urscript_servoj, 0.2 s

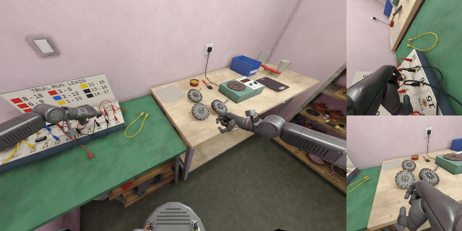R joints 60 74 -78 111 81 -23 51, 460 -229 990, 2 67 -74, 100 -3 0, 12, tips 17 28 106, 18 66 108, 6 43 74, -10 40 66, -22 39 60. L joints 61 75 -71 90 80 -35 -40, 526 465 968, 34 35 -87, -70 71 1, 25, tips 17 -19 106, 16 -76 108, 6 -43 74, -10 -40 66, -21 -39 59. Torso joints 365. Base. Head 0 45. Camera 74 0 1459, 70 0 -71, 0 -100 0
servoj([1.0500, 1.2971, -1.3615, 1.9437, 1.4109, -0.4046, 0.8869]) # right
rq_move(223) # right
set_thumb([0.017, 0.028, 0.106]) # right
set_index([0.018, 0.066, 0.108]) # right
set_middle([0.006, 0.043, 0.074]) # right
set_ring([-0.010, 0.040, 0.066]) # right
set_little([-0.022, 0.039, 0.060]) # right
servoj([1.0609, 1.3159, -1.2460, 1.5781, 1.3960, -0.6100, -0.6918]) # left
rq_move(188) # left
set_thumb([0.017, -0.019, 0.106]) # left
set_index([0.016, -0.076, 0.108]) # left
set_middle([0.006, -0.043, 0.074]) # left
set_ring([-0.010, -0.040, 0.066]) # left
set_little([-0.021, -0.039, 0.059]) # left
set_torso([0.365])
set_base([0.000, 0.000, 0.0000])
set_head([-0.0008, 0.7844])

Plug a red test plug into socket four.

servoj([1.0501, 1.2970, -1.3614, 1.9437, 1.4093, -0.4051, 0.8883]) # right
rq_move(224) # right
set_index([0.017, 0.066, 0.108]) # right
set_middle([0.005, 0.043, 0.074]) # right
set_ring([-0.010, 0.040, 0.067]) # right
set_little([-0.021, 0.039, 0.059]) # right
servoj([1.0226, 1.4082, -1.2188, 1.5913, 1.7611, -0.7475, -0.8267]) # left
rq_move(186) # left
set_thumb([0.016, -0.019, 0.106]) # left
set_index([0.016, -0.074, 0.108]) # left
set_little([-0.021, -0.039, 0.060]) # left
set_base([0.000, 0.000, -0.0005])
set_head([-0.0019, 0.7838])
